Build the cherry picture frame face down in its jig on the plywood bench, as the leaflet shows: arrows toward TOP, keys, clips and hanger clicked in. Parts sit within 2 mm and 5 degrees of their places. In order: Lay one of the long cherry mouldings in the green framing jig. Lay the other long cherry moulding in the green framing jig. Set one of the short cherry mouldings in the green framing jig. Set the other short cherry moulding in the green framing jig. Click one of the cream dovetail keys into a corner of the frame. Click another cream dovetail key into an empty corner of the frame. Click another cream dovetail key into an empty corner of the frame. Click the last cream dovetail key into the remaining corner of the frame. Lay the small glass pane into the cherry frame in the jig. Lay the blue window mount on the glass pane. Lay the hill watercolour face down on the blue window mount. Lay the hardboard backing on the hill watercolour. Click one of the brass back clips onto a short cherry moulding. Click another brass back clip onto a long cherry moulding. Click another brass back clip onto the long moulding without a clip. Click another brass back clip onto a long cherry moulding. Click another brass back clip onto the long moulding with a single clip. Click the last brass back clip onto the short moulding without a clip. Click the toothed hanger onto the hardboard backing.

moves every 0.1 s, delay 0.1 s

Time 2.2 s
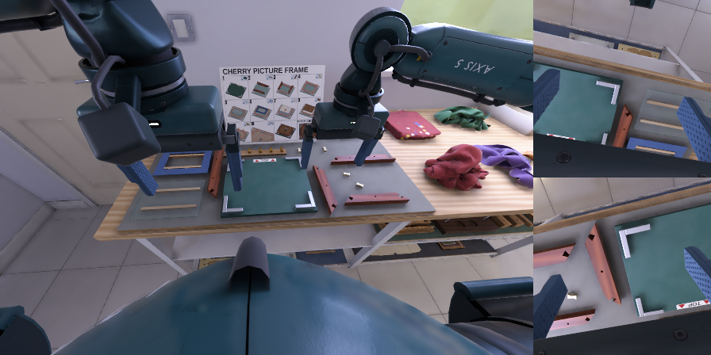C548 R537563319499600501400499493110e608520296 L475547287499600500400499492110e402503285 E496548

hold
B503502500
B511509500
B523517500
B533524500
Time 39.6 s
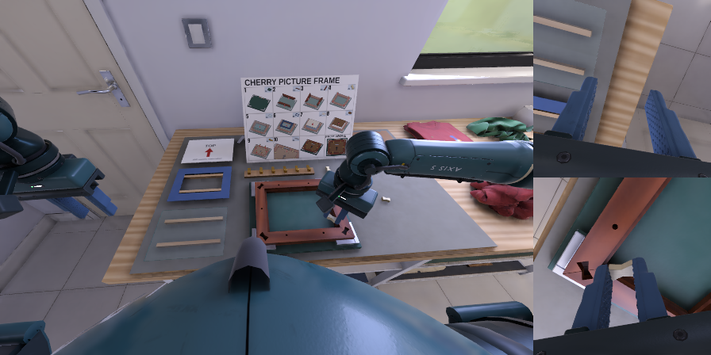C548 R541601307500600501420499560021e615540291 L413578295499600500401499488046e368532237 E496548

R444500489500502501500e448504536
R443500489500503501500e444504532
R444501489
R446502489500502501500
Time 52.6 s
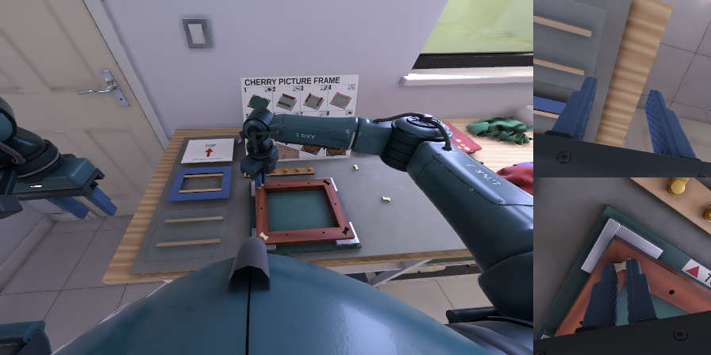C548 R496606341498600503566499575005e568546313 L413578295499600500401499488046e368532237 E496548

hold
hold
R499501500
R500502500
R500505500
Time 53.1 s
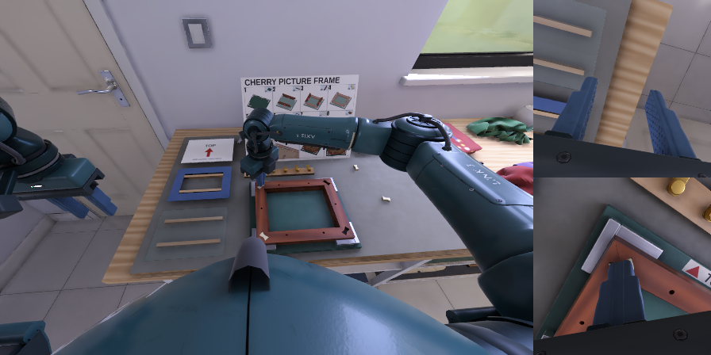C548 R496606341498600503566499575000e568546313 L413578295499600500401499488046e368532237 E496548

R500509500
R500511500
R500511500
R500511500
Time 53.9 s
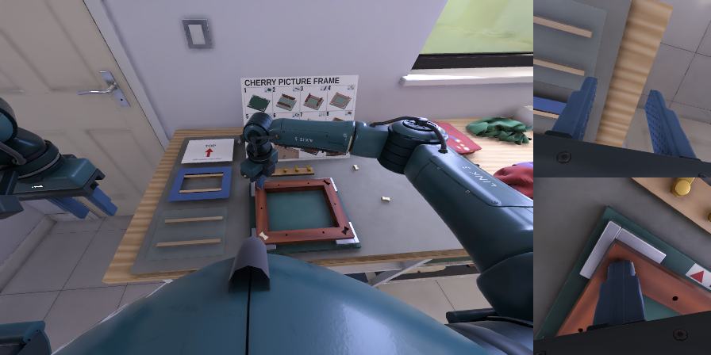C548 R495609341498600503566499575000e567548314 L413578295499600500401499489046e368532238 E496548

R531478511500493500500
R549486515500488500500
R559496518500485500500
R560499519499485500500
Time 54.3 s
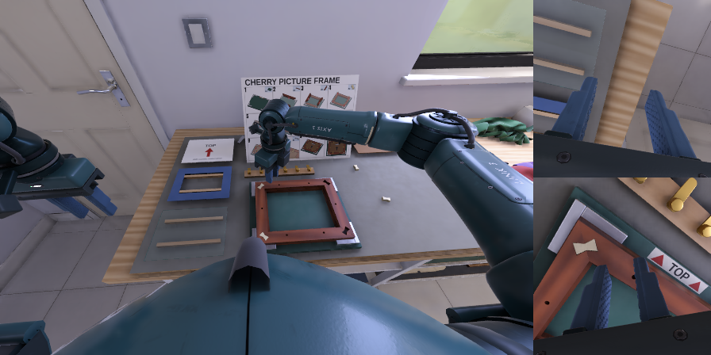C548 R508602345499600503557498582027e578543312 L413578295499600500401499488046e368532237 E496548

R561500519499485499500
R561500519499485499500
R561500519499485499500
R561500520500485500500
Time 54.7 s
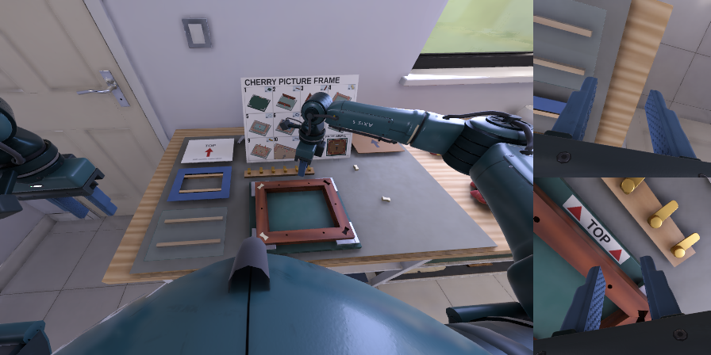C548 R534602353499600502537499593034e594542306 L413578295499600500401499488046e368532237 E496548

R561500520500485500500e523494486
R560500519499485499500
R561500519500484499500
R559501518500485499500
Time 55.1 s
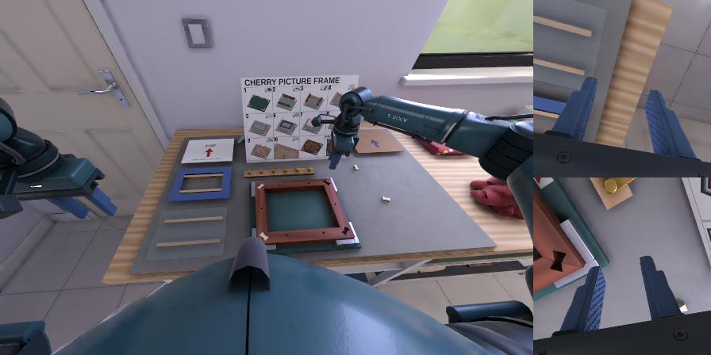C548 R560602362499600501516499599034e604540300 L413578295499600500401499488046e368532237 E496548

R555507517500486499500
R546514514500488499500
R528522509500493500500
R512525504500497500500
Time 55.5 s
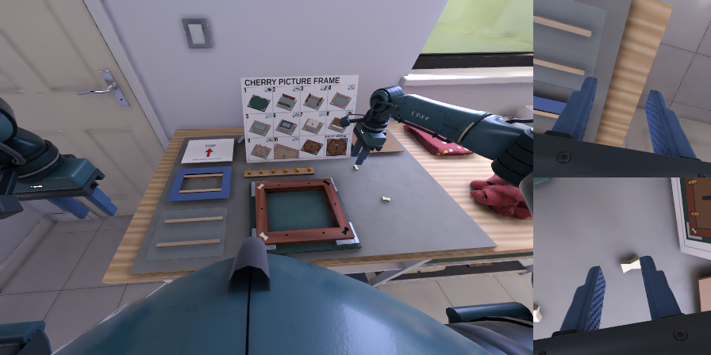C548 R583605370499600501496499600034e607542298 L413578295499600500401499488046e368532237 E496548

R502517501
hold
hold
R499500500
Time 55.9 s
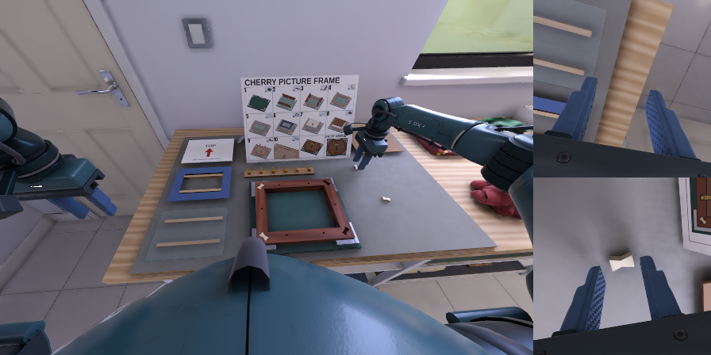C548 R587612371499600501493499600034e606545298 L413578295499600500401499488046e368532237 E496548

R499501500500500500496
R499504500
R499506500
R500508500500499499500
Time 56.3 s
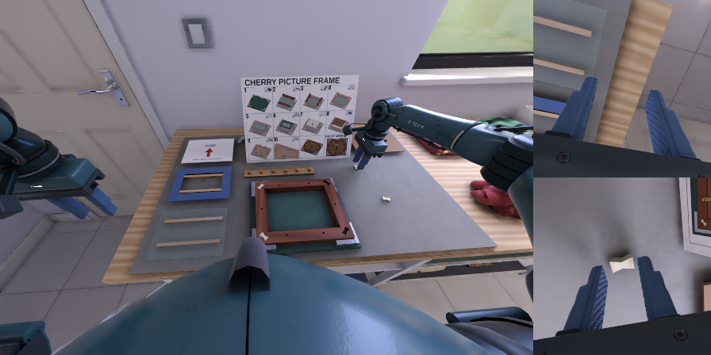C548 R586613371499600501493499600030e606545298 L413578295499600500401499488046e368532237 E496548

R500508500
R500506500500500500500
R500502500500500500470
hold
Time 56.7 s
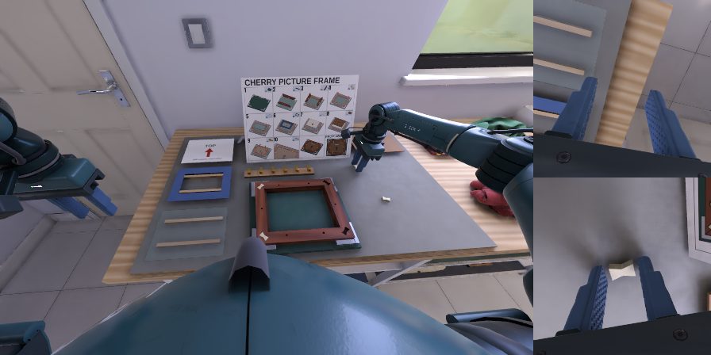C548 R586616371499600501493499600030e605546299 L413578295499600500401499488046e368532237 E496548

R500500500500500500500
hold
R500498500
R499487500
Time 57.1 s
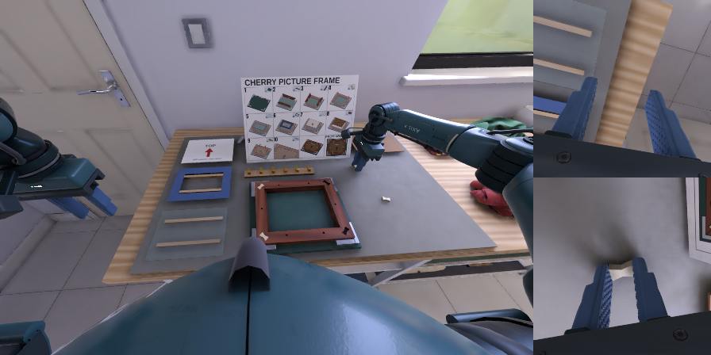C548 R586616371499600501492499600021e605546299 L413578295499600500401499489046e368532237 E496548

R498475499500499500500
R489470492500493500500
R477474484500486500500
R467484477500479500500
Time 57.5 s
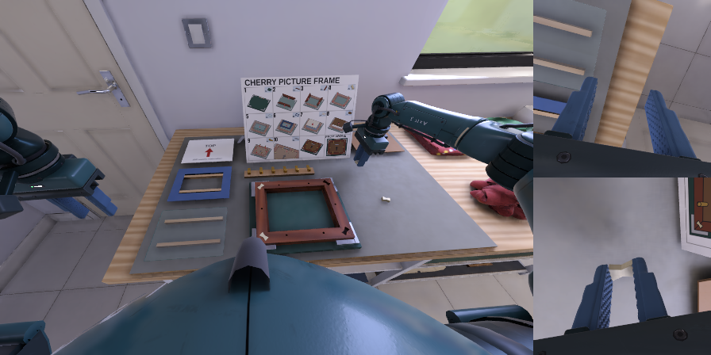C548 R584607369499600501488499599021e607543297 L413578295499600499401499488046e368532237 E496548

R461495473499475501500
R458500471499474501500
R458501471499474500500
R459501471500474500500e498498502
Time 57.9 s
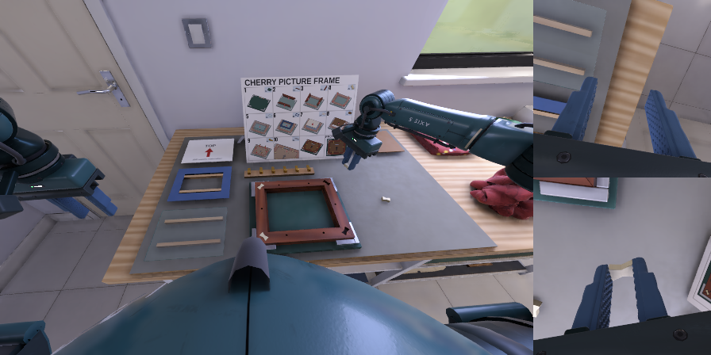C548 R566603357499600501451499587021e610541295 L413578295499600499401499488046e368532237 E496548

R461502472499475500500e496497504
R471505479499481500500
R481509487499488501500
R491507495500495501500
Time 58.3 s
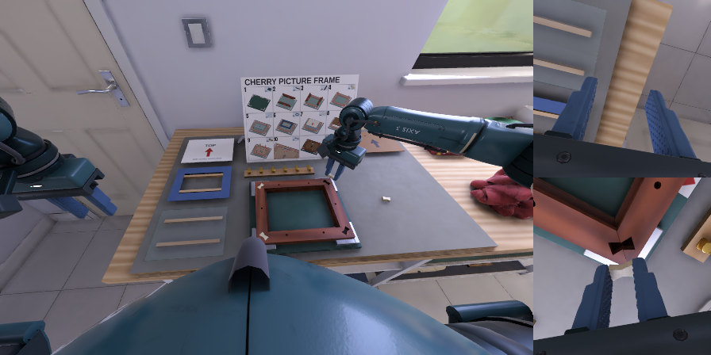C548 R553604347500600501427499569021e609540296 L414578295499600499401499488046e368532237 E496548

hold
R500501500500500500500
hold
R500500500
hold
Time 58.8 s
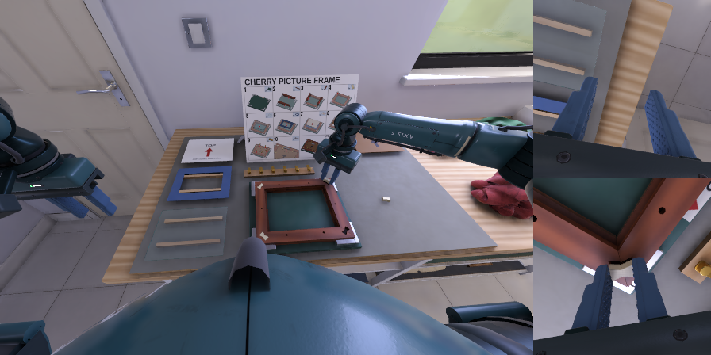C548 R551606345499600501424499565021e608541297 L413578295499600500401499488046e368532237 E496548

R500500500
R500502500
R500503500
R500504500
R500504500
R500504500
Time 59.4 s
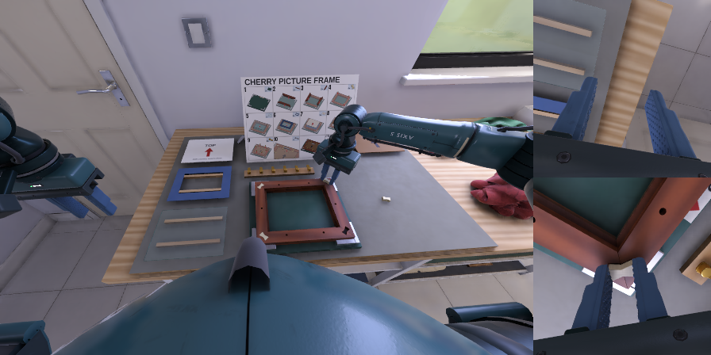C548 R551607345499600501424499565021e608541297 L413578295499600500401499488046e368532237 E496548

R500503500
hold
hold
hold
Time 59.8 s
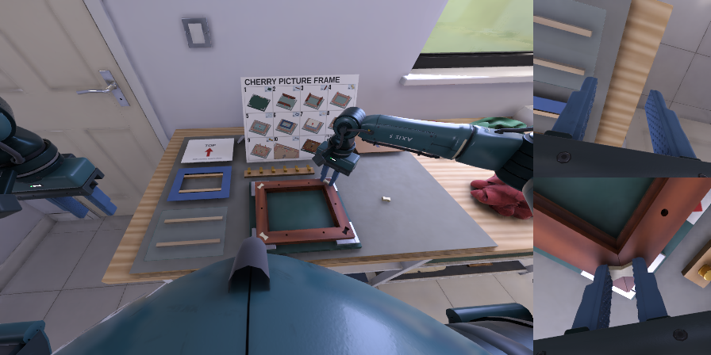C548 R551608345499600501424499565021e608542297 L413578295499600500401499488046e368532237 E496548

R500500500500500500510
R500500500500500500506
hold
hold
R500498500
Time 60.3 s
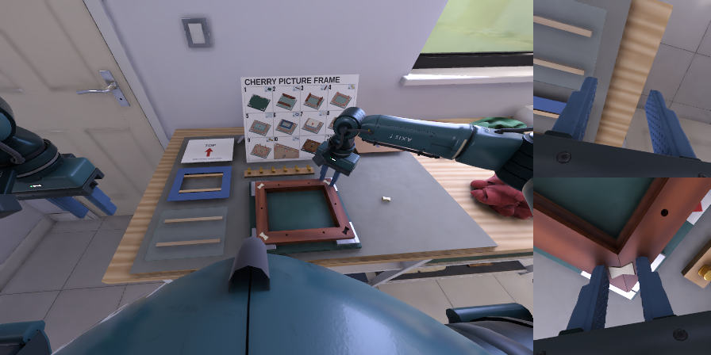C548 R551608345499600501424499565027e608542297 L413578295499600500401499488046e368532237 E496548

R500495500
R500494500
R500496500
hold
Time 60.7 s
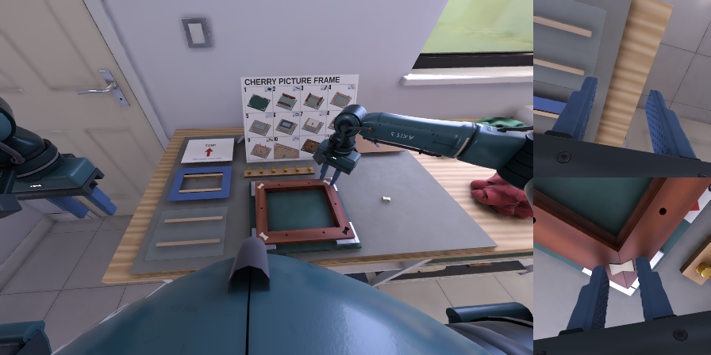C548 R551606345499600501424499565027e608541297 L413578295499600500401499488046e368532237 E496548

hold
R500500500500500500473
hold
hold
hold
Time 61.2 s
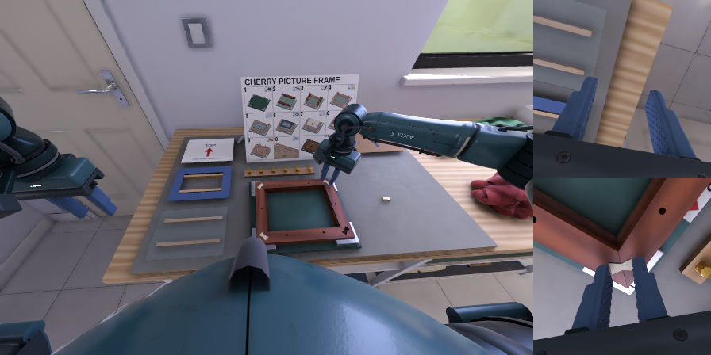C548 R551606345499600501424499565011e608541297 L413578295499600500401499488046e368532237 E496548

hold
hold
hold
R500501500
R500502500
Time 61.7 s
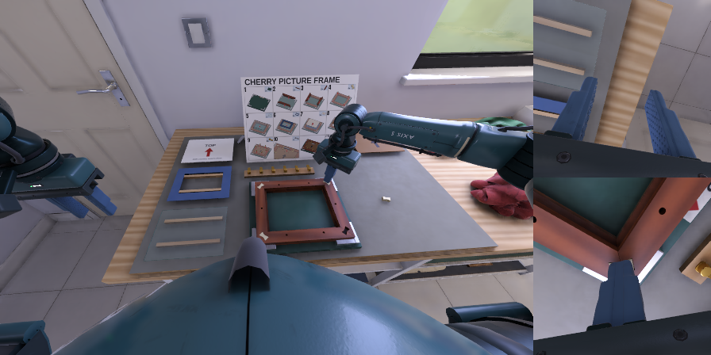C548 R551606345499600501424499565000e608541297 L413578295499600500401499488046e368532237 E496548

R500505500
R500508500
R500510500
R500510500
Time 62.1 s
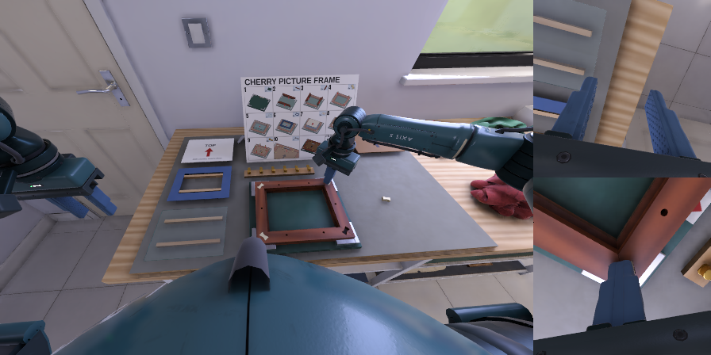C548 R551608345499600501424499565000e608542297 L413578295499600500401499488046e368532237 E496548

R501511500
hold
hold
R505498499500499500534
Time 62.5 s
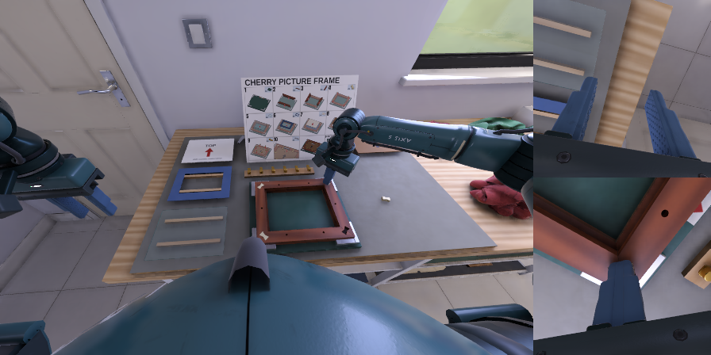C548 R551608346499600501424498565000e608543297 L414578295499600500401499489046e368532238 E496548

R511487497500497500500
R528484494500492500500
R544489489500488500500
R553497486500486500500
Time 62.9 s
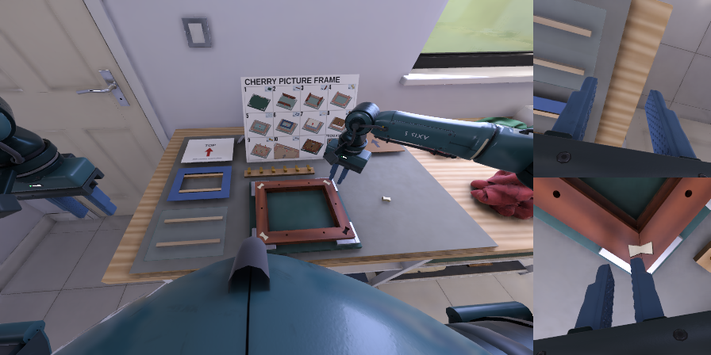C548 R559604344499600501419499559022e613540293 L414578295499600500401499488046e368532237 E496548

R554500486500485500500
R553500486500485500500
R553501486500486500500
R551505488500487500500
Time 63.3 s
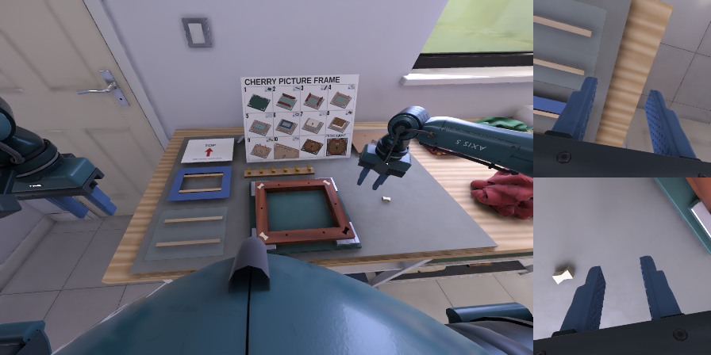C548 R583604338499600501408498540034e625539278 L413578295499600500401499488046e368532237 E496548

R545510489500488499500
R529517492500492499500
R513521497500496500500
R504515499
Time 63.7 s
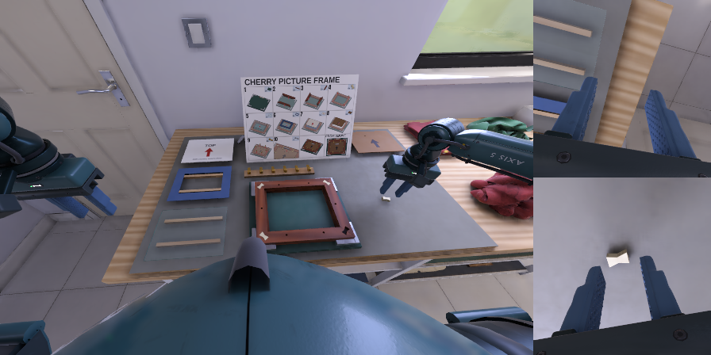C548 R599610334499600502403499526034e631539266 L413578295499600500401499488046e368532237 E496548

hold
R500500500
hold
R500500500500500500496
R500503500
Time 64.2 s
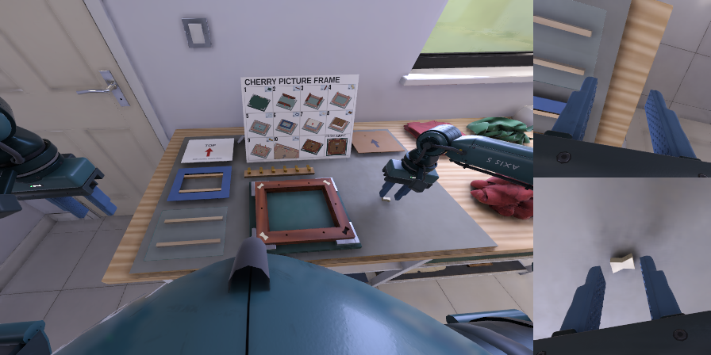C548 R599612334499600502403499526034e631539266 L413578295499600500401499488046e368532237 E496548

R500506500e498498505
R500508501499500499500
R500508501
R500506500500500500500
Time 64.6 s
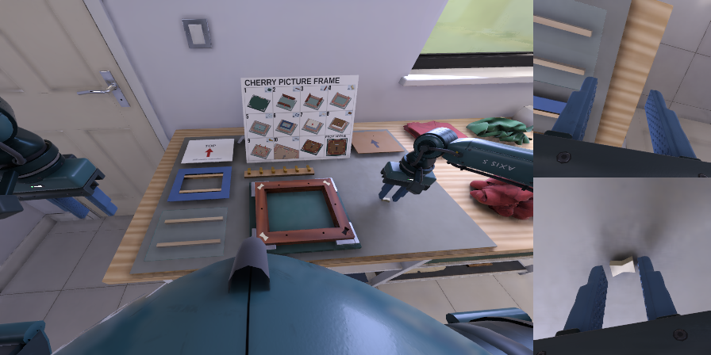C548 R599614334499600501403499526030e630539268 L413578295499600500401499489046e368532237 E496548

R500502500500500500470
R500500500500500500500
hold
hold
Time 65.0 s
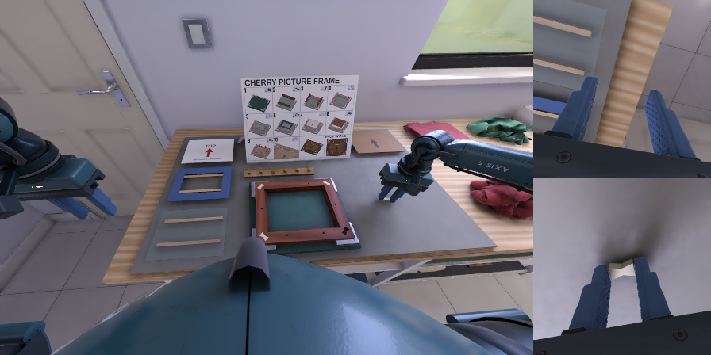C548 R599616334500600501403499526021e630540268 L413578295499600499401499489046e368532237 E496548

R500498499
R500485499
R497472499500503500500
R486469492500517500500
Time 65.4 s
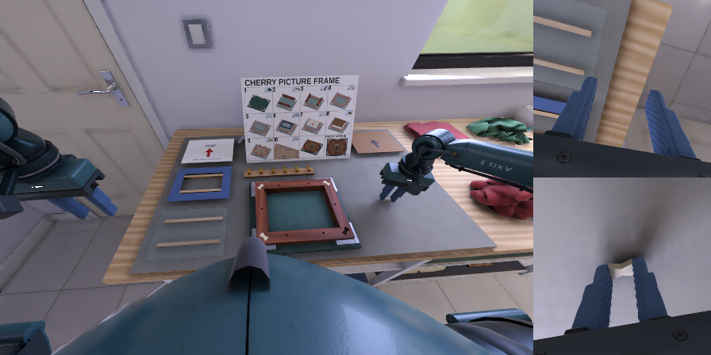C548 R599613334500600501403499526021e630539267 L413578295499600499401499488046e368532237 E496548

R474475483500533500500
R467485477500544500500
R463495474500549501500
R461500473500550501500
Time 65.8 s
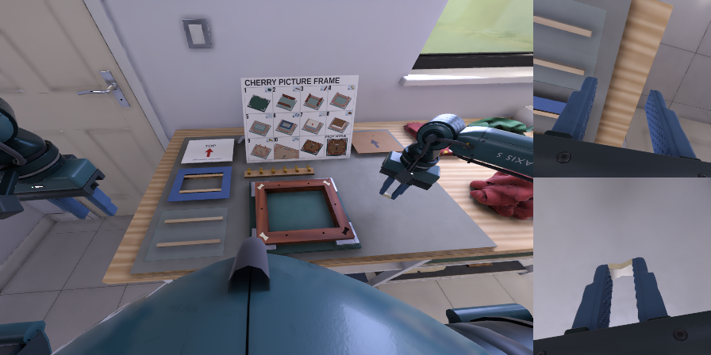C548 R590603328500600501422499563021e632537265 L413578295499600500401499488046e368532237 E496548

R461501473499551501500
R462500473499550501500
R463500474499550500500e495500513
R463500475500549500500
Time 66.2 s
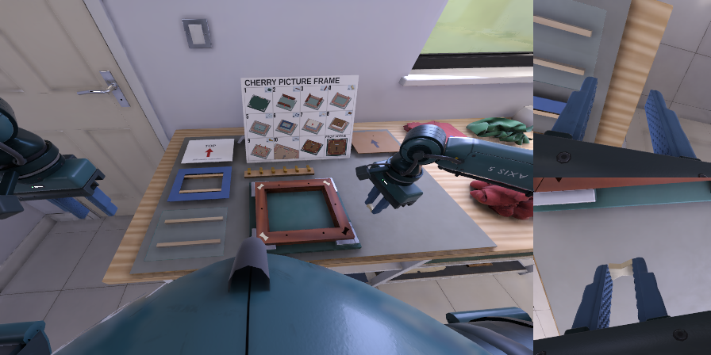C548 R573603316499600501485499599021e631539267 L413578295499600499401499488046e368532237 E496548

R464500475500548500500
R468503477500543500500
R476509483500532500500
R486512490499519501500
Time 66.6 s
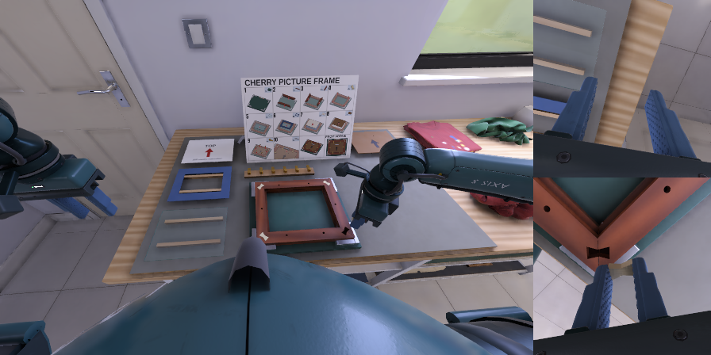C548 R558603305500600501551499586021e627540274 L413578295499600499401499488046e368532237 E496548

R495507496500509501500
R499502499
R500500500500500500500
hold
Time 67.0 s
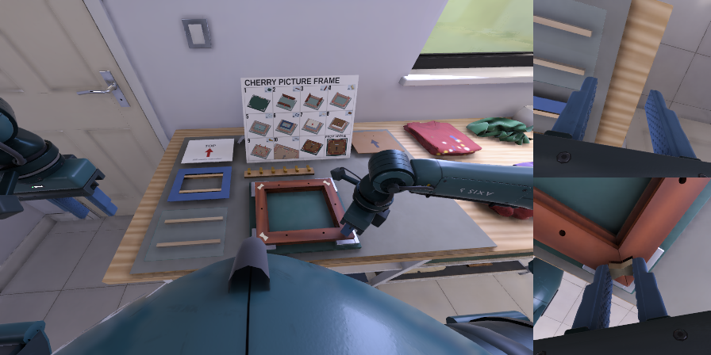C548 R555606303499600501566500576021e626542276 L413578295499600500401499489046e368532237 E496548

hold
R500501500
R500502500500500499500
R500503500
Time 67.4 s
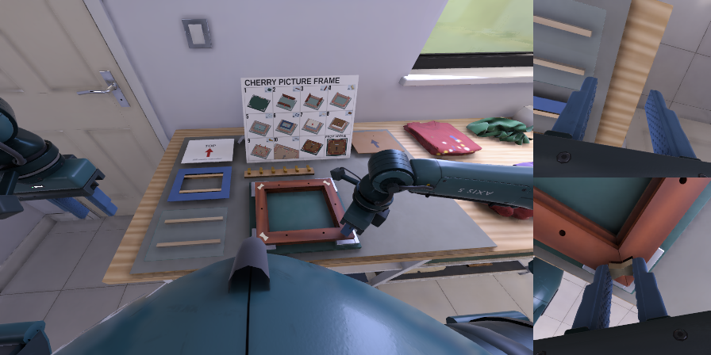C548 R555606303500600501565500576021e625542277 L413578295499600500401499489046e368532237 E496548

R500504500
R500504500
R500504500
hold
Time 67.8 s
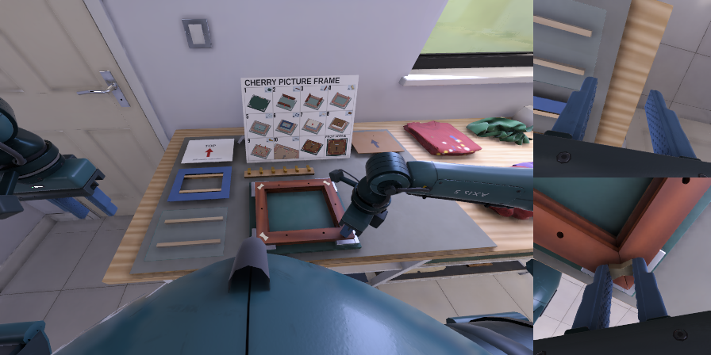C548 R555608303500600501565499576021e625543277 L413578295499600500401499488046e368532237 E496548

hold
hold
R501500500500500500510
R501500500500500500506
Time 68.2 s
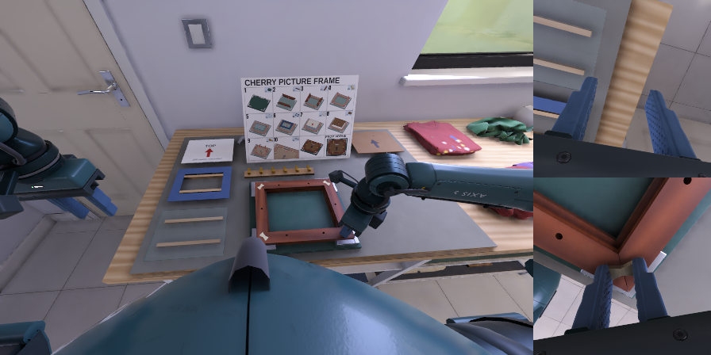C548 R555609303500600501565499576021e625543277 L413578295499600500401499488046e368532237 E496548

R500500500
hold
R500498500
R500495500
R500494500
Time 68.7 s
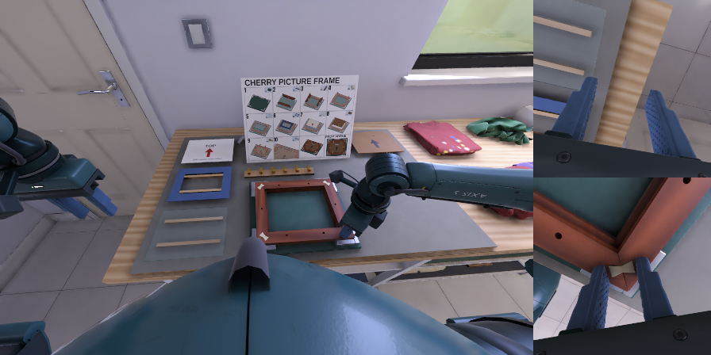C548 R555608303500600501565499576027e625543277 L413578295499600500401499488046e368532237 E496548

R500496500
hold
hold
R500500500500500500473
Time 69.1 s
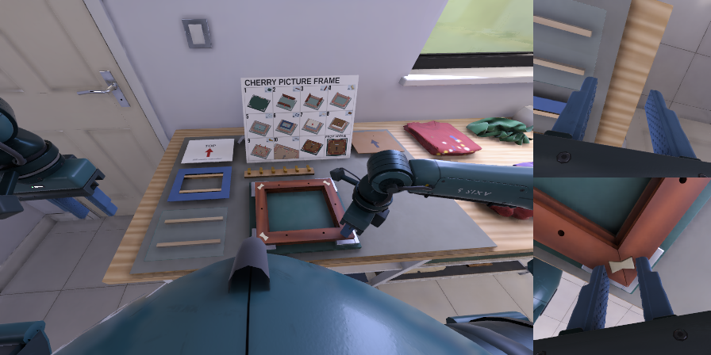C548 R555607303500600501565499576027e625543277 L413578295499600500401499488046e368532237 E496548

hold
hold
hold
hold
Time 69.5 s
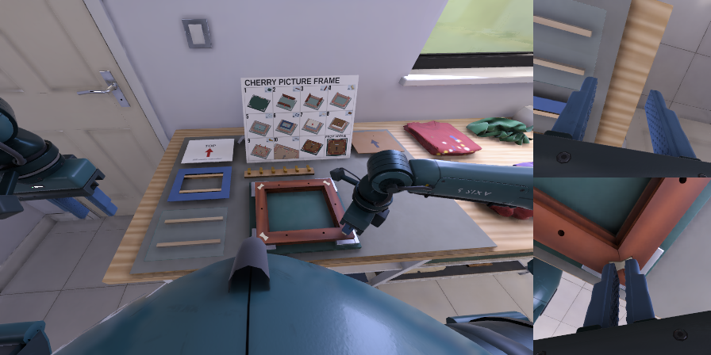C548 R555607303500600501565499576003e625543277 L413578295499600500401499488046e368532237 E496548

hold
hold
R500501500
R500502500
R500505500
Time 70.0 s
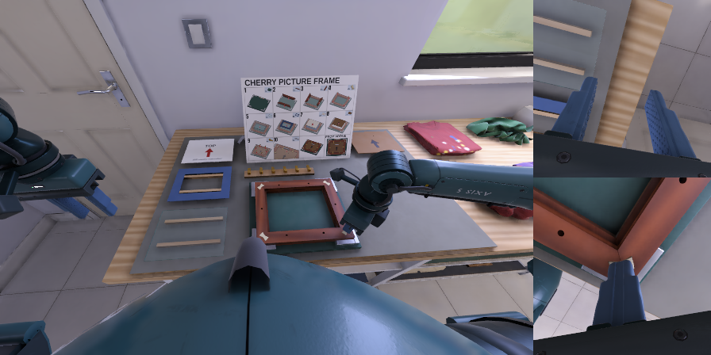C548 R555607303500600501565499576000e625543277 L413578295499600500401499488046e368532237 E496548

R500508500
R500510500
R500511500
hold
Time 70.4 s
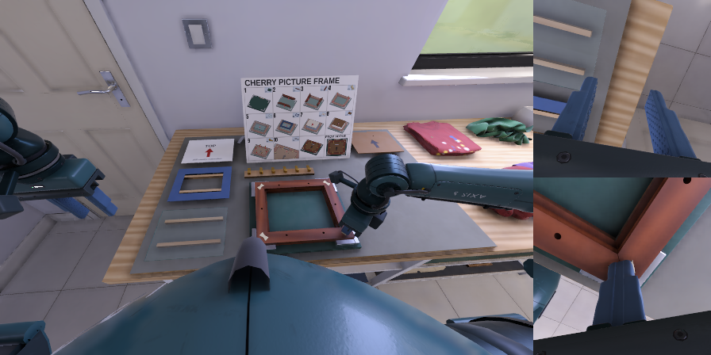C548 R555609303500600501565499576000e625544277 L414578295499600500401499488046e368532237 E496548

R500510500
hold
hold
R499495500e500495502 L502504500500486499500
R495482500499501500527 L504509499501472498500
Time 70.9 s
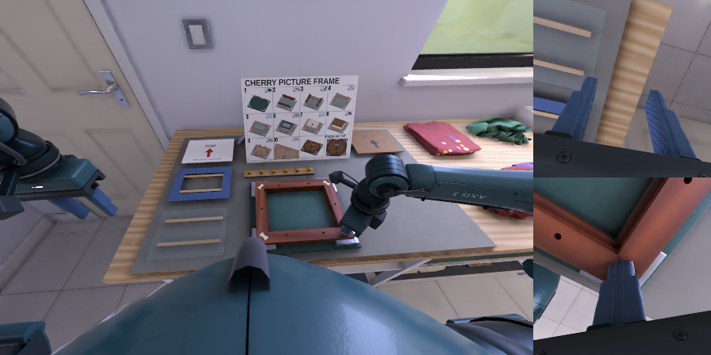C548 R555609303500600501565499576000e625544277 L414579295499600500401499486046e368532237 E496548

R479474498500505502500 L505513497501460497500
R461478495501510503500 L506516495501452495500
R448488494501514504500 L507518495500448495500
R442496493501516505500e460508543 L507518495499447495500
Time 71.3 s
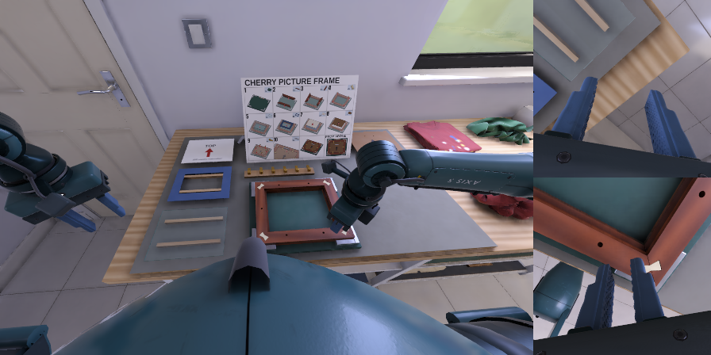C548 R543600301497600502573501569022e621542284 L416584293504600502428505431046e367533234 E496548

R441500492501517506500e456509540 L508518495498447494500
R440500493501517506500e451511537 L507518495497447493500
R440501493500516506500e448513532 L507517495497447493500
R440500493500516506500e446512527 L507517495496447493481
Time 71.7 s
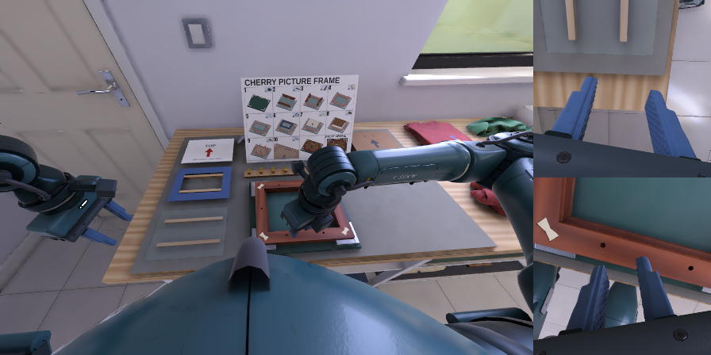C548 R518600298489599504587507549027e602546301 L419592291510599505498505400046e367534231 E496548

R441500493500516506500e446513521 L507517495495448493500
R440500493499517507500e445512516 L507518495494447492500
R440500493499517507500 L507518495494447492500
R442501493499516507500 L507517495493448492500
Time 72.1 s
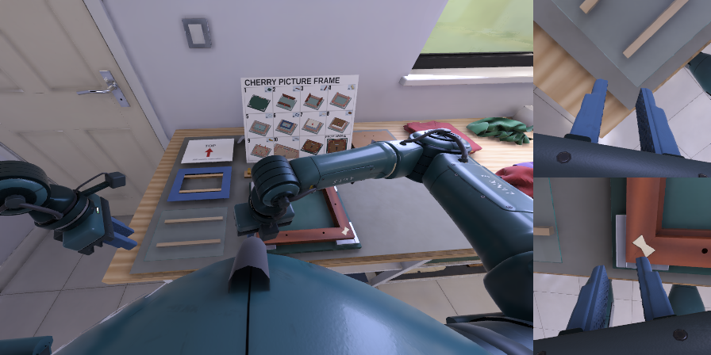C548 R492600294482598506595516527027e578551311 L422600289516598508569494428027e367535228 E496548

R448508493499514506500 L507517495492449491500
R458516495499511505500 L507517496492452491500
R476522498500506503500 L505517497494463494500
R491524500500503502500 L503516498496476496500
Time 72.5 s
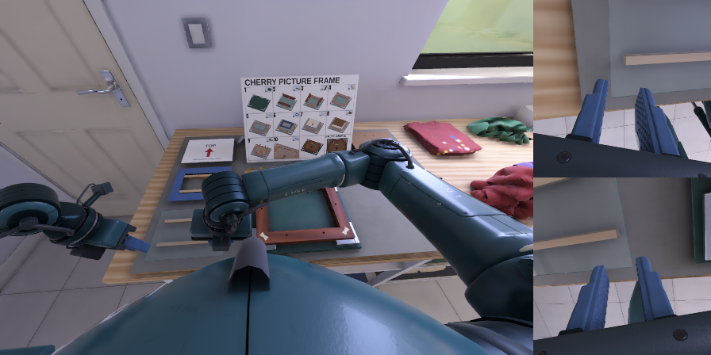C548 R472604291476597508597524508027e557557311 L425607287521597511598479493027e367535226 E496548

R499516500 L502510499498489498500
L501504499499496499500
R501501500
hold
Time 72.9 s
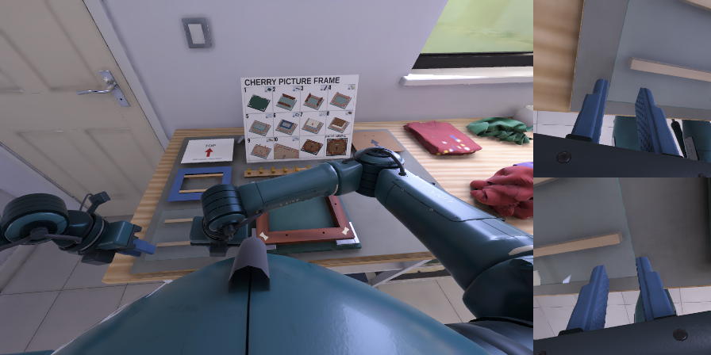C548 R470609291475596508597525507027e556561310 L426611287522597511597477508027e367536226 E496548

hold
hold
R500504502 L500504502
R499509503 L501509502501501500500
R499510502 L502510502
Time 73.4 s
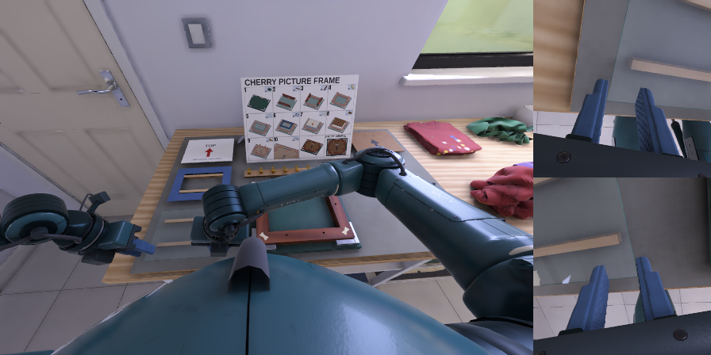C548 R471610291475596508597525507027e556561310 L426611287522597511597477508027e367536227 E496548

R499508500 L502508500
R498505499 L502505500
R497503500 L503503500
R495501500 L505501500
